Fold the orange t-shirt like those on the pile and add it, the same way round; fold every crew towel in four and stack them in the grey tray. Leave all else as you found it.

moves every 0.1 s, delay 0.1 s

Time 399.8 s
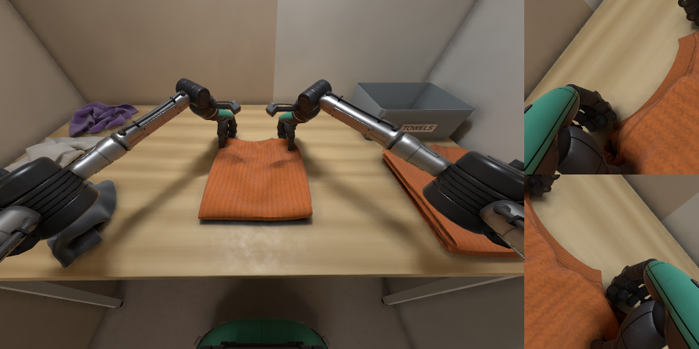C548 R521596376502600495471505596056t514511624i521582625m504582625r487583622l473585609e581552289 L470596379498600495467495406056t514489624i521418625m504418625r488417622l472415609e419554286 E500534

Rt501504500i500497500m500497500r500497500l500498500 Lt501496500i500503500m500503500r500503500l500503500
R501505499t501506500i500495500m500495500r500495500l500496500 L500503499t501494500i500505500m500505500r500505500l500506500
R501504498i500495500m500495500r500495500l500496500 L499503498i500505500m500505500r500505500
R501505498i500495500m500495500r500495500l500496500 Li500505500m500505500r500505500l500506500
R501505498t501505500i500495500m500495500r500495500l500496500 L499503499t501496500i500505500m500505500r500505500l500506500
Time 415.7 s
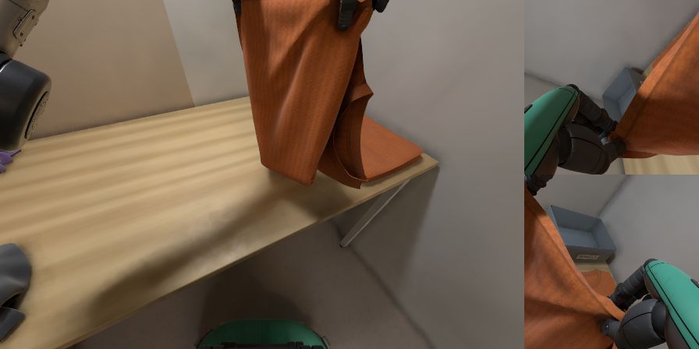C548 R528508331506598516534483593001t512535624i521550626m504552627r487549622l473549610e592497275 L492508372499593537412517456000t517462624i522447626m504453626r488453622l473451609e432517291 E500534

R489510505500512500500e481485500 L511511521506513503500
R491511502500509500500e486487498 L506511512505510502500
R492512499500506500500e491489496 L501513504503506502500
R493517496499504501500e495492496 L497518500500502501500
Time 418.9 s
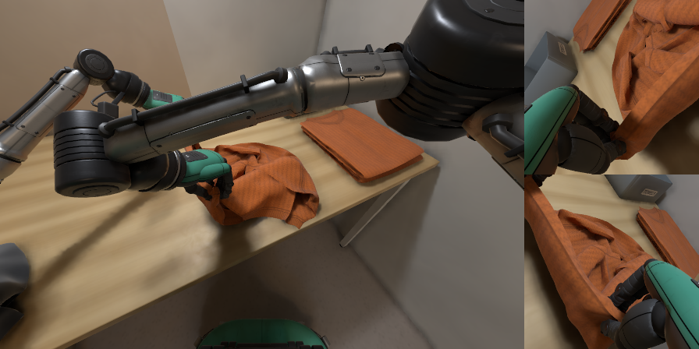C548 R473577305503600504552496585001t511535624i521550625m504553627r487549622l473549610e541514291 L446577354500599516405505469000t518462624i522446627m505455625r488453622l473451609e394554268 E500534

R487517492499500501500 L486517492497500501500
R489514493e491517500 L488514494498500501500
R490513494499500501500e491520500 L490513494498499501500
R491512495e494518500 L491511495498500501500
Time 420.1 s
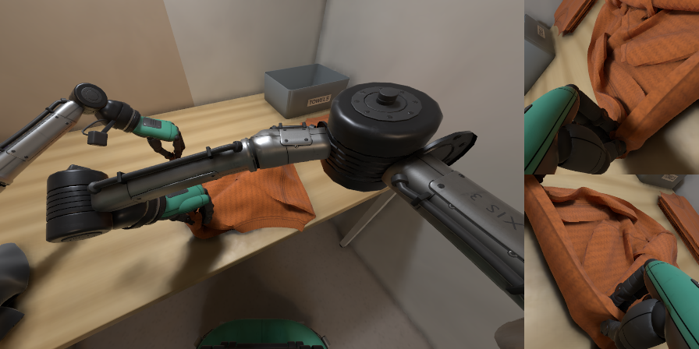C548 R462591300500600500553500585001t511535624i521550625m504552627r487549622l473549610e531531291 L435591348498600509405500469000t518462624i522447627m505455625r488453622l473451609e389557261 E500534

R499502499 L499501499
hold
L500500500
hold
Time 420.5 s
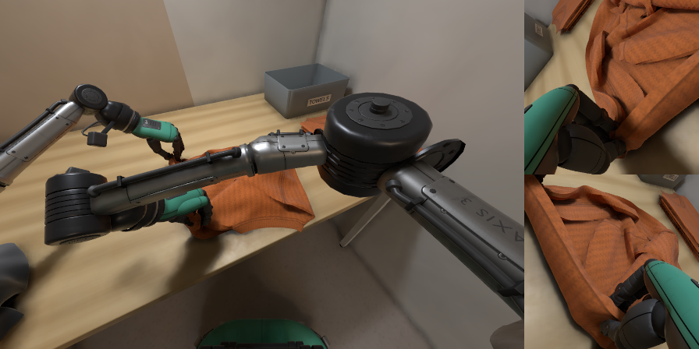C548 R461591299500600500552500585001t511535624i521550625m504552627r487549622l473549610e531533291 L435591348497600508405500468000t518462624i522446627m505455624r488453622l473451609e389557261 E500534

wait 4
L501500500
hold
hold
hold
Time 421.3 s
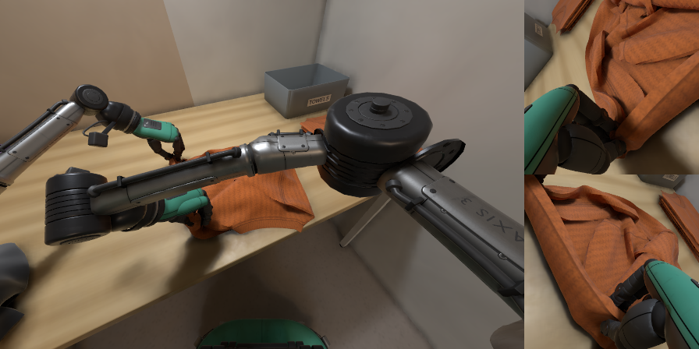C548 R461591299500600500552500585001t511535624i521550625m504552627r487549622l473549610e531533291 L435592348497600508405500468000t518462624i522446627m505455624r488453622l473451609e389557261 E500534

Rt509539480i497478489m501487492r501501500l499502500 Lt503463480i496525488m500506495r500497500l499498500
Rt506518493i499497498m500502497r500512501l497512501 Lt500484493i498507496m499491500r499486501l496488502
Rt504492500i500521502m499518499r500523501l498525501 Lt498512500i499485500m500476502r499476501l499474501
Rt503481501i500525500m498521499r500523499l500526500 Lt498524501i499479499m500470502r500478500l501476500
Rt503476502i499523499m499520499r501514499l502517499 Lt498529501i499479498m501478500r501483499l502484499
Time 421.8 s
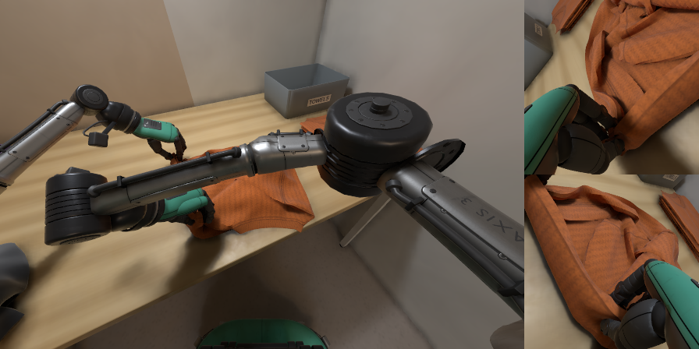C548 R461591299500600500552500585005t513537623i521556626m505559626r487560623l470561611e531533291 L435592348497600508405500468000t517459622i522442627m503447624r487440623l469439611e389557261 E500534

Rt500485501i500513498r501509499l502508498 Lt499517501m501487500r501490499l502492498
Rt500496500i500505499m500504500l501503499 Lt500505500i500496499m501495500
Lt500499500l501497499
Ri500499500l500501500 Lt500498500
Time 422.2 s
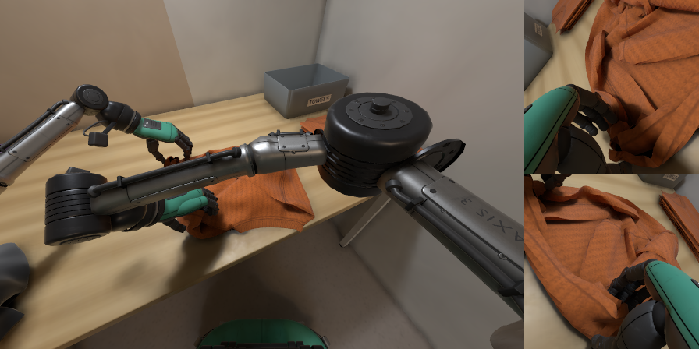C548 R461591299500600500552500585048t515515625i521578625m504578625r488577622l472579609e531533291 L435592348497600508405500469048t515486624i521421625m504423625r488422622l472422609e389557261 E500534

hold
R500500499 L500500499
R500501499
R499501498 L499501499
R499501498 L498501499
R498501497 L497502499
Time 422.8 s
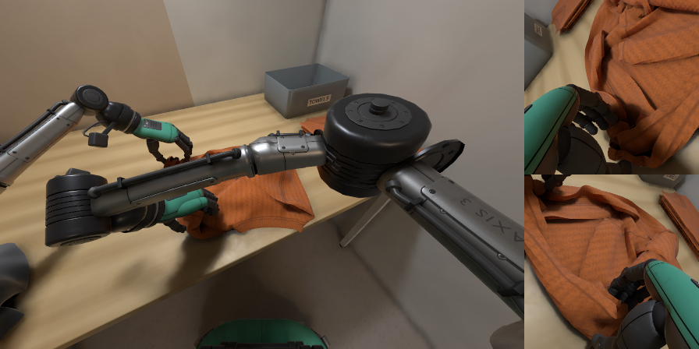C548 R461592299500600500552500585046t515516624i521577625m504578625r488578622l472580609e530533290 L435592348497600508405500469046t515484624i521422625m504422625r488422622l473420609e389557261 E500534

R498502496 L496502499
R497502496 L495501498
R496501496 L494501497
R495500495 L494500497
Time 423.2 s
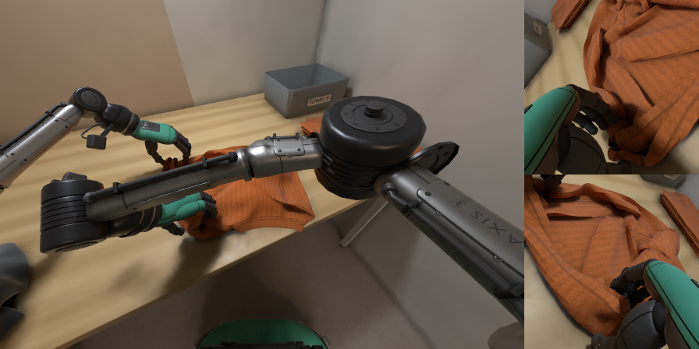C548 R460593298500600500552500585046t515516624i521577625m504578625r488578622l472580609e529534290 L433593347497600508405500468046t515484624i521422625m504422625r488422622l473420609e389557260 E500534

R495500494 L494500497
R495500494 L493500497
R495500494 L493501497
R494500493 L492500496
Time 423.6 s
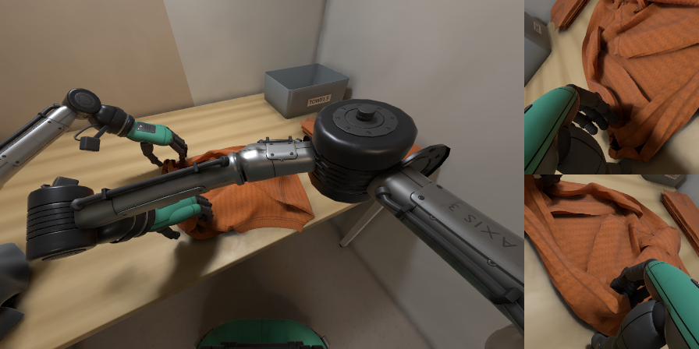C548 R458593296500600500552500585046t515516624i521577625m504578625r488578622l472580609e527534289 L431593346497600508405500469046t515484624i521422625m504422625r488422622l473420609e387557258 E500534

R492500492 L491500495
R491499492 L489499494
R491499492 L488499494
R492499492 L489499495
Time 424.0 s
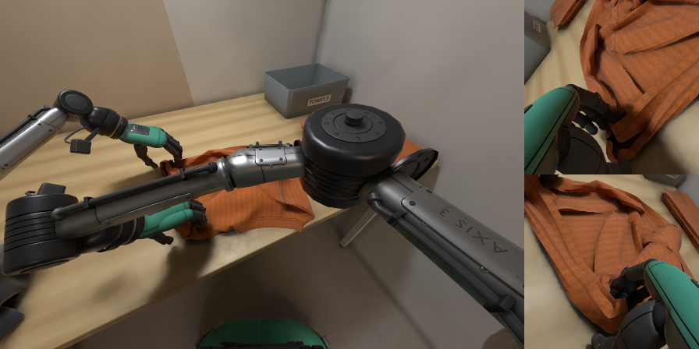C548 R455593292500600500552500585046t515516624i521577625m504578625r488578622l472580609e524535287 L427593344497600508405500469046t515484624i521422625m504422625r488422622l473420609e386556256 E500534

R493499493 L491500496
R494499494 L493500497
R496499497e497505498 L495500497
Re499507499
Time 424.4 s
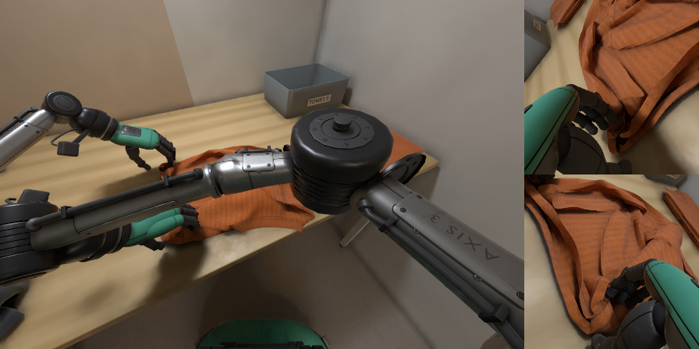C548 R452593290500600500552500585046t515516624i521577625m504578625r488578622l472580609e521535286 L423593342497600508405500468046t515484624i521422625m504422625r488422622l473420609e384555253 E500534

hold
L500499500
hold
hold
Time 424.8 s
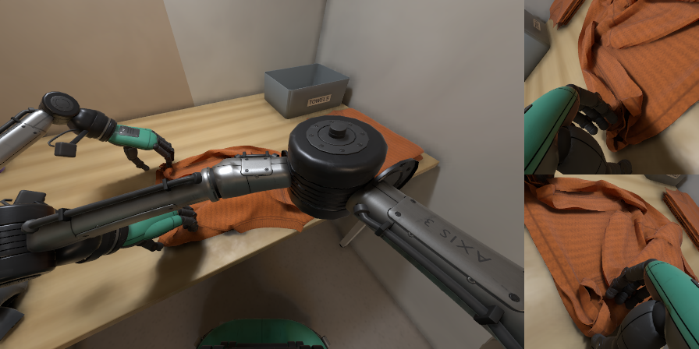C548 R451593289500600500552500585046t515516624i521577625m504578625r488578622l472580609e520537286 L422593342497600508405500469046t515484624i521422625m504422625r488422622l473420609e384555253 E500534

hold
R500498499
R500496499 L500498500
R500492499 L500497500
R500488500 L500496500
R501483500e501489501 L500494499
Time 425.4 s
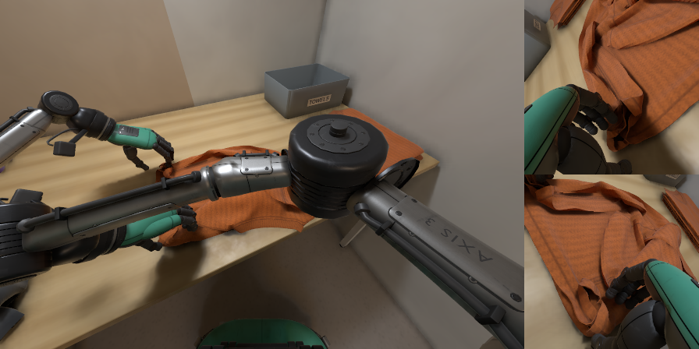C548 R451591289500600500552500585046t515516624i521577625m504578625r488578622l472580609e520536286 L422593342497600508405500469046t515484624i521422625m504422625r488422622l473420609e384555253 E500534

R501480500e502484501 L500493499
R501478501e501481500 L499491499
R502478501500499500500e504481501 L499490499
R505479502500495500500e507475502 L499489499
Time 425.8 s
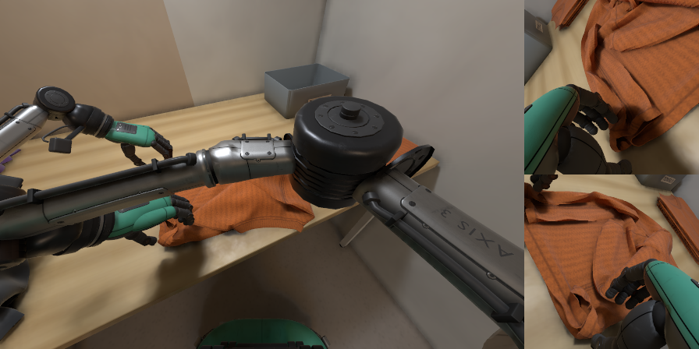C548 R452584289500600500552500585046t515516624i521577625m504578625r488578622l472580609e521531286 L422590342497600508405500469046t515484624i521422625m504422625r488422622l473420609e384554253 E500534

R508480504500491500500e514472504 L499489499
R514480508500488500500e522466505 L498487499
R519480511499487500500e529471507 L497487498
R525480515500487500500e537478509 L497488498500499500500
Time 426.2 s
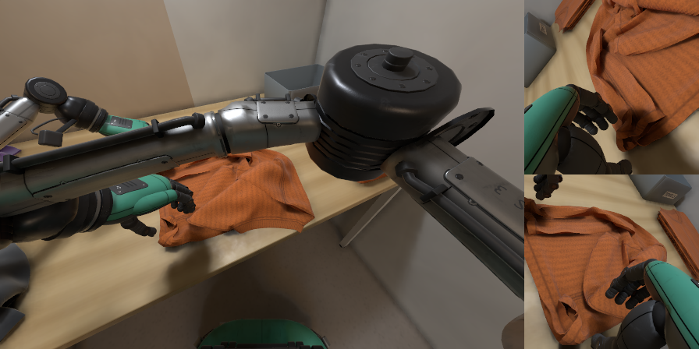C548 R455576291500600501543500590046t515516624i521577625m504578625r488578622l472580609e526520287 L421586342497600508405500468046t515484624i521422625m504422625r488422622l473420609e383553253 E500534

R529481518500487500500 L497489498500498500500
R534482520500487500500 L497489498500497500500
R537484522500487499500e551481503 L496489497500496500500
R540486523500487499500e555481499 L496489496500496500500
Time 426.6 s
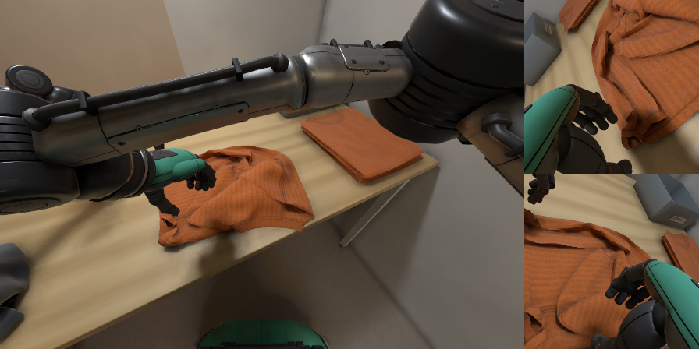C548 R464568297500600500527500596046t515516624i521577625m504578625r488578622l472580609e543512291 L420581341497600508406500467046t515484624i521422625m504422625r488422622l473420609e382551252 E500534

R541486523500486500500e558489496 L495489495500496500500
R542489524500486500500e559499495 L495490495500496500500
R542491524500487500500 L495490495500496500500
R541493524500487500500e554512490 L495490494500496500500
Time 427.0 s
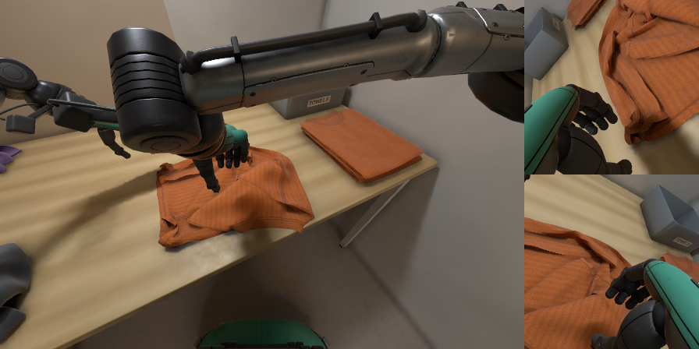C548 R481563307500600500508500600046t515516624i521577625m504578625r488578622l472580609e567508290 L418578340496600508408500461046t515484624i521422625m504422625r488422622l473420609e381549250 E500534

R539494522500487500500 L494490493500496500500
R538497520500487500500 L494491493500496500500
R536497519501487500500 L493490493500496500500
R535499517501486499500 L493491492499496500500
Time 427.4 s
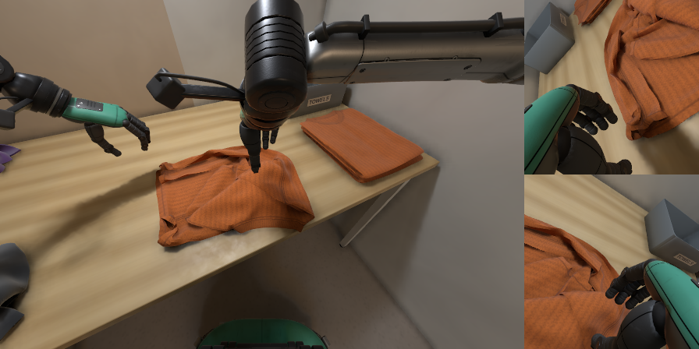C548 R497560316500600500489500599046t515516624i521577625m504578625r488578622l472580609e588513285 L416573337496600508410500456046t515484624i521422625m504422625r488422622l473420609e378546246 E500534

R535500515500486499500 L492491492500496500500
R536500514500486500500 L492491491500496500500
R537500513500486500500e534511473 L492491490500496500500
R538499511500486500500e530508472 L492492490500496500500
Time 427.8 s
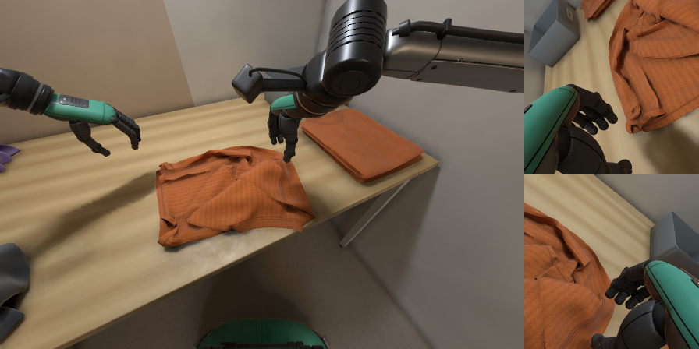C548 R513560324500600500467500595046t515516624i521577625m504578625r488578622l472580609e604518276 L412569333495600508413500450046t515484624i521422625m504422625r488422622l473420609e377543242 E500534

R539499510500486500500 L491492490500496500500
R539500510500486500500 L490493490500496500500
R539500510500486500500 L490493490500496500500
R538500508500487500500 L491494489500496500500
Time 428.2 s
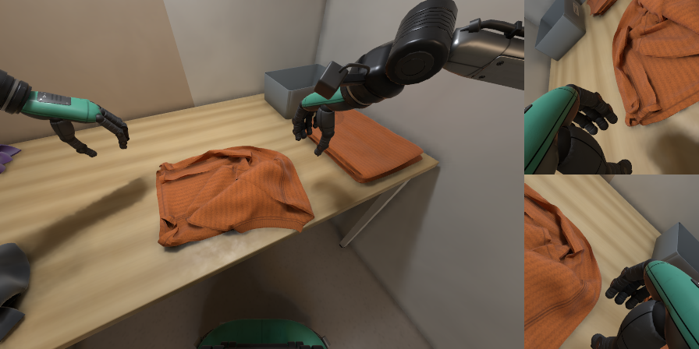C548 R529560329500600500449500586046t515516624i521577625m504578625r488578622l472580609e615523265 L409566329495600508416500445046t515484624i521422625m504422625r488422622l473420609e374539236 E500534

R536500507500488500500 L492494489500496499500
R532499505501489500500 L492495490500497500500
R528500505500490500500 L492496491500497500500
R524500504500492499500 L493497493
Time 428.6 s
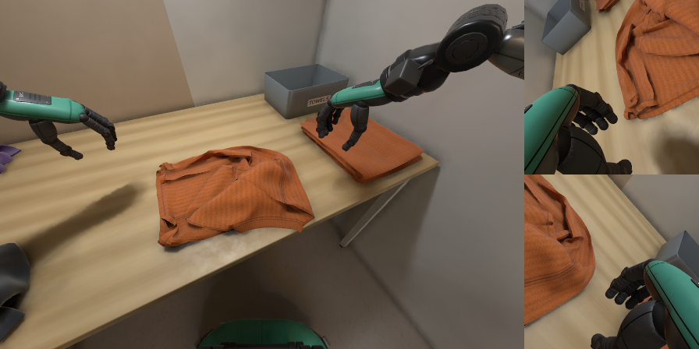C548 R542560331500600500436500577046t515516624i521577625m504578625r488578622l472580609e621526257 L406564326495600507419500441046t515484624i521422625m504422625r488422622l473420609e373533229 E500534

R520500504500493499500 L494498494499498500500
R516500503500494500500 L496498495499498500500
R513499502500495500500 L496498495
R509499501
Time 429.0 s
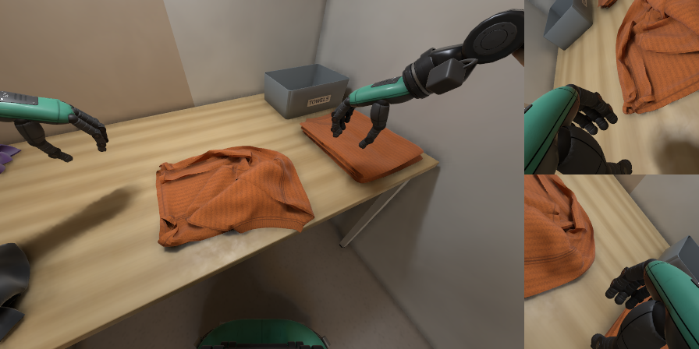C548 R551560333500600500428500569046t515516624i521577625m504578625r488578622l472580609e623528254 L403563323495600507421500439046t515484624i521422625m504422625r488422622l473420609e373529226 E500534

R506499500 L498499498
R503500500500499500500
hold
hold
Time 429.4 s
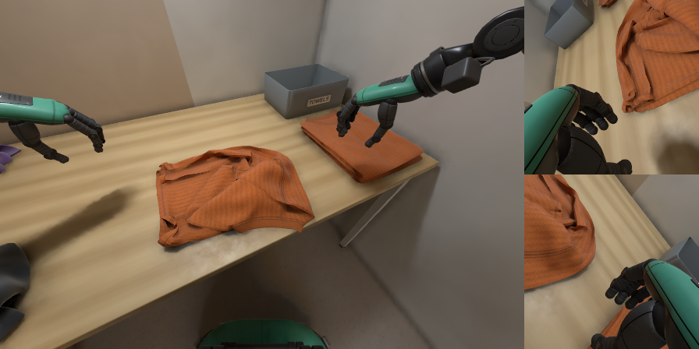C548 R555560334500600500425500566046t515516624i521577625m504578625r488578622l472580609e623528253 L402563322495600506422500438046t515484624i521422625m504422625r488422622l473420609e373528224 E500534

hold
B497498502
B487492509
B475484519
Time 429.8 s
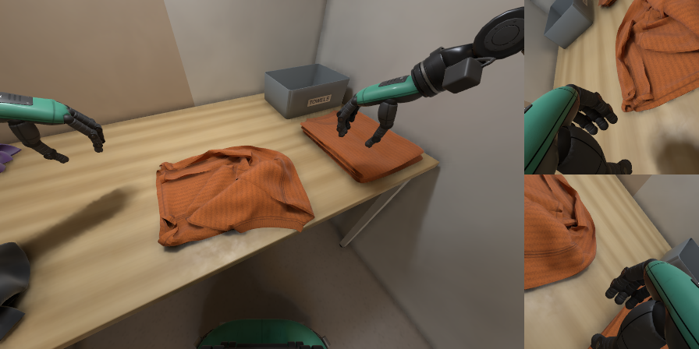C548 R555560333500600500425500566046t515516624i521577625m504578625r488578622l472580609e623528252 L402563321495600506421500438046t515484624i521422625m504422625r488422622l473420609e373527225 E500534

B464477527
B459474531
B460474531
B468479526
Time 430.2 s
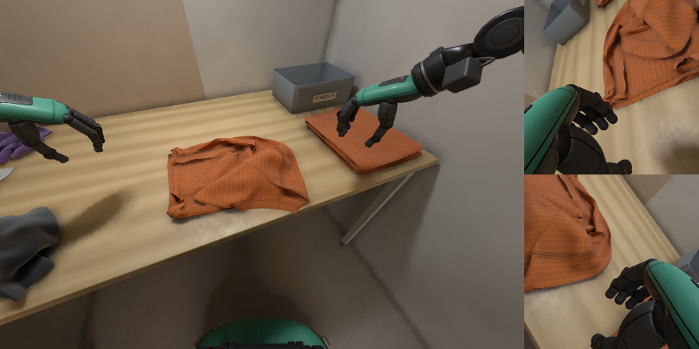C548 R555560334500600501425499566046t515516624i521577625m504578625r488578622l472580609e622528254 L402563322494600507421500438046t515484624i521422625m504422625r488422622l473420609e372528229 E500534

B479487516
hold
hold
hold
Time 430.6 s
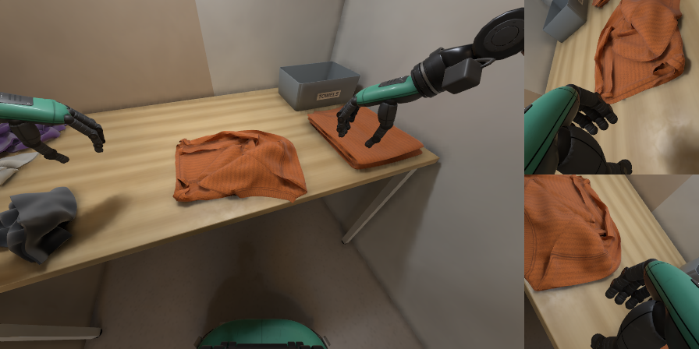C548 R555560334500600501425499566046t515516624i521577625m504578625r488578622l472580609e623528253 L402563322494600507421500438046t515484624i521422625m504422625r488422622l473420609e373528225 E500534

hold
hold
hold
hold
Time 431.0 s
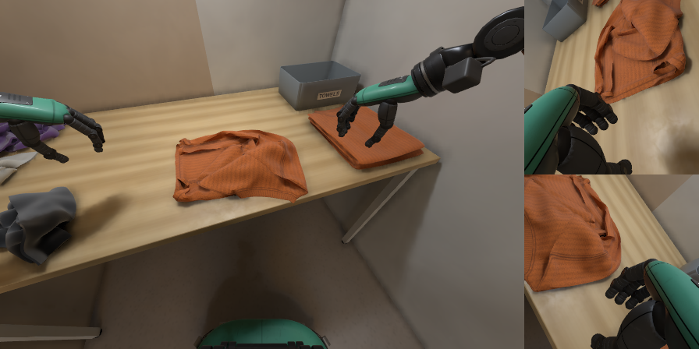C548 R555560334500600500425499566046t515516624i521577625m504578625r488578622l472580609e623528253 L402563322494600507421500438046t515484624i521422625m504422625r488422622l473420609e373528225 E500534

hold
L502501500500499500500t500499500r500501500l500501500
L506501500500497500500t500494500i500502500m500501500
L512503501500494500500t500499500
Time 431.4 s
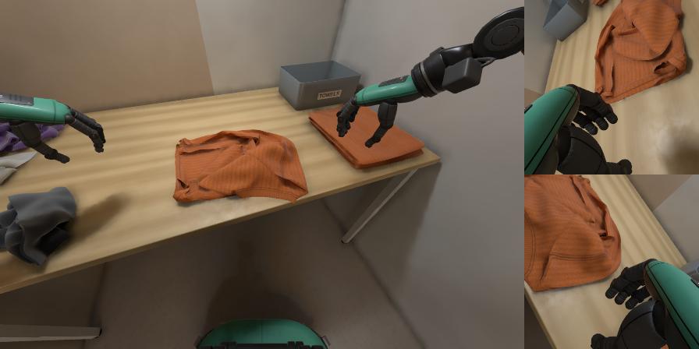C548 R555560334500600500425500566046t515516624i521577625m504578625r488578622l472580609e623528253 L403563322494600506422500437046t515483624i521422625m504422625r488422622l473420609e373528224 E500534

L518505502500492500500t500496500i500502500m500502500r500501500
L524507503501489500500t500502500i500500501m500501500
L529509504501486500500
L533510504500484500500
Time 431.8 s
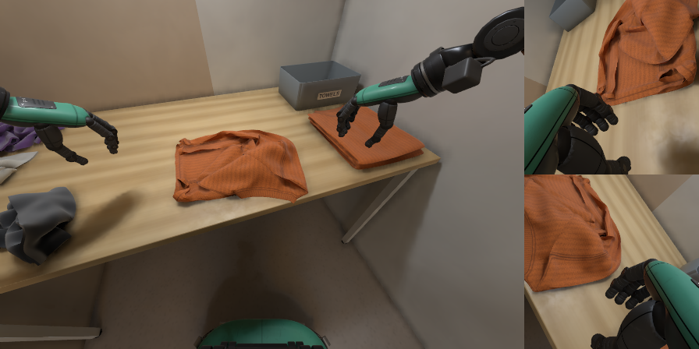C548 R555560334500600500425500566046t515516624i521577625m504578625r488578622l472580609e623528253 L411566323493600506431500428042t515481624i521424626m504424625r488423622l473421609e373527224 E500534

L535511504500483500500
L535511504500483500500i500500499
L536512504501483500500
L536511505501482500500
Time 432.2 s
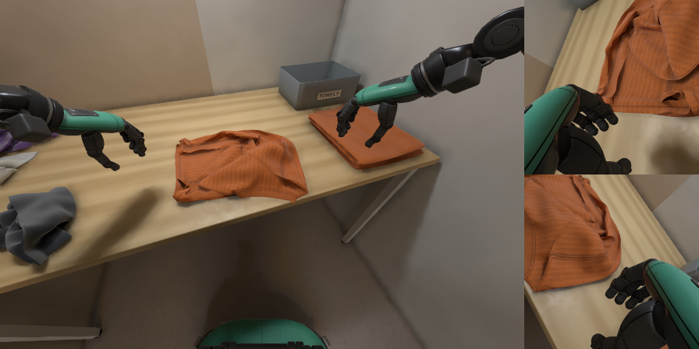C548 R555560334500600500425500566046t515516624i521577625m504578625r488578622l472580609e623528253 L424571324492600503450499413043t515482624i521424625m504424625r488423622l473421609e373533229 E500534

L536511505501482500500
L535511505500483500500
L535511504500483500500
L536511504500483500500
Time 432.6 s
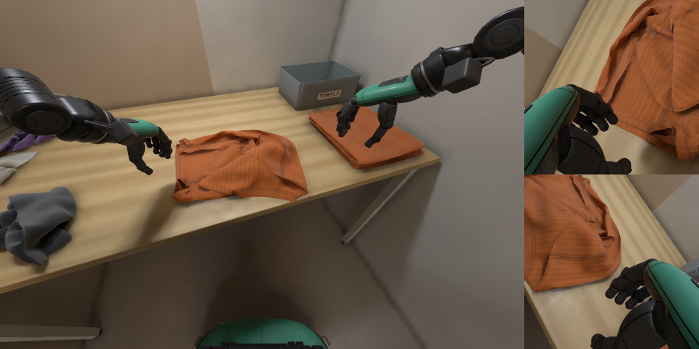C548 R555560334500600500425500566046t515516624i521577625m504578625r488578622l472580609e623528253 L439575326491600502473499404043t515482624i521424625m504424625r488423622l473421609e377547242 E500534

L536511504501483500500
L535511504501483501500
L532510504500484501500
L527509503500487500500e526512528
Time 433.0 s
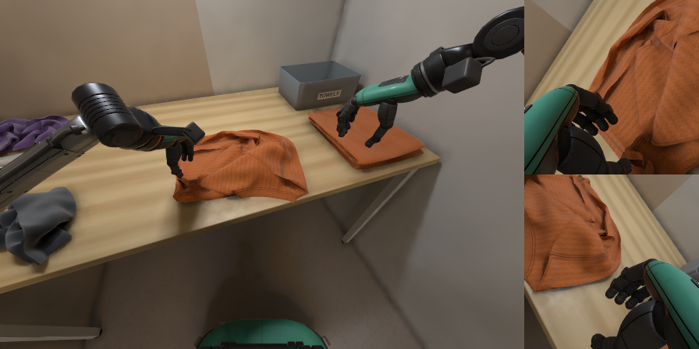C548 R555560334500600500425500566046t515516624i521577625m504578625r488578622l472580609e623528253 L453580328490599500497500400043t515482624i521424625m504424625r488423622l473421609e388558257 E500534

L521507502500490500500
L514505501500493500500
L509502501500496500500
L504501500
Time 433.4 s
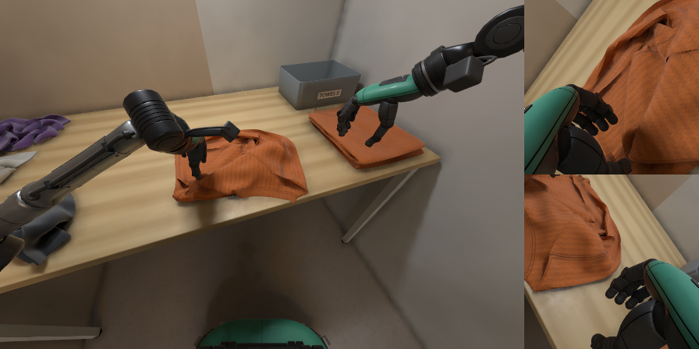C548 R555560333500600500425500566046t515516624i521577625m504578625r488578622l472580609e623528253 L460582329490599499510500400043t515482624i521424625m504424625r488423622l473421609e396562266 E500534

hold
L500500500
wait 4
L499500499
hold
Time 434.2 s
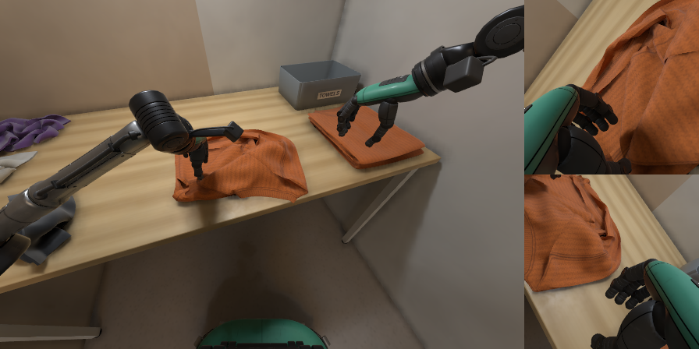C548 R555560333500600500425500566046t515516624i521577625m504578625r488578622l472580609e623528253 L461582329490599499511500401043t515482624i521424625m504424625r488423622l473421609e398563267 E500534

hold
hold
L500504499
L500508499
L500512498
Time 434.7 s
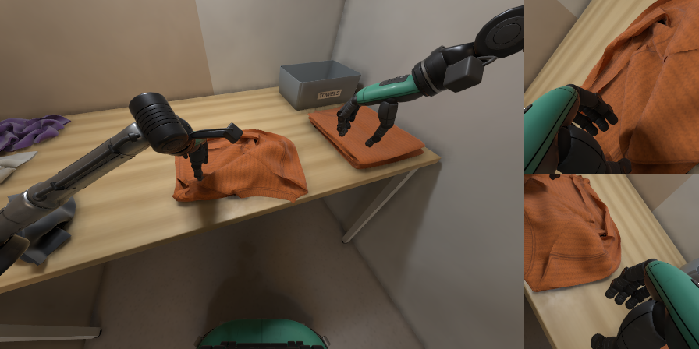C548 R555560333500600500425500566046t515516624i521577625m504578625r488578622l472580609e623528253 L461583329490599499511500401043t515482624i521424625m504424625r488423622l473421609e397563267 E500534

L500514498
L500513498
L500511498
hold
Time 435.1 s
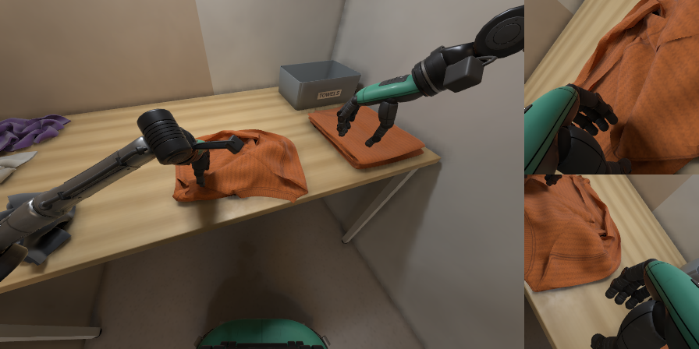C548 R555560333500600500425500566046t515516624i521577625m504578625r488578622l472580609e623528253 L461589328490599499511500401043t515482624i521424625m504424625r488423622l473421609e397565265 E500534

hold
hold
L500503500
L500506500
L500508500
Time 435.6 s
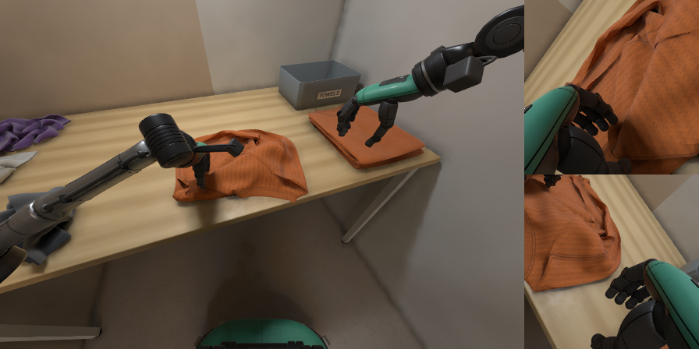C548 R555560333500600500425500566046t515516624i521577625m504578625r488578622l472580609e623528253 L461590328490599499511500401043t515482624i521424625m504424625r488423622l473421609e396565264 E500534

L500508500
L500508500
L500507500
hold
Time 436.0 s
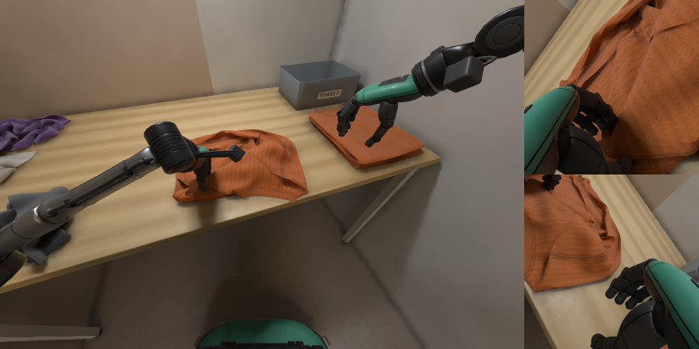C548 R555560333500600500425500566046t515516624i521577625m504578625r488578622l472580609e623528253 L461593328490599499511500401043t515482624i521424625m504424625r488423622l473421609e396566263 E500534

hold
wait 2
Lt500495500i500504500m500505500r500505500l500506500
hold
Li500504500m500505500r500505500l500506500
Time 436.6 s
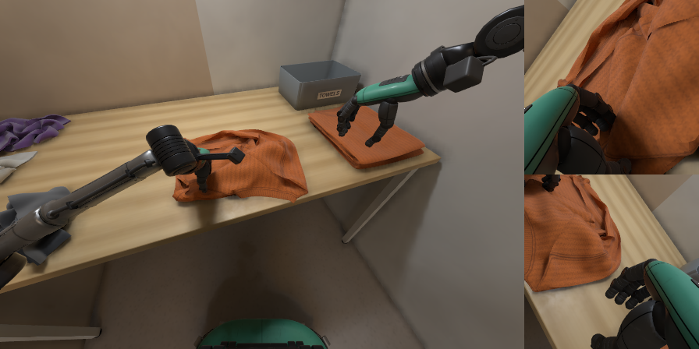C548 R555560333500600500425500566046t515516624i521577625m504578625r488578622l472580609e623528253 L461594328490599499511500401042t515482624i521424625m504425625r488424622l473422609e396567263 E500534

Lt500496500i500504500m500505500r500506500l500505500
Lt500496500m500505500l500505500
Lt500496500i500504500m500505500r500506500l500505500
Lt500496500i500504500m500505500r500506500l500505500
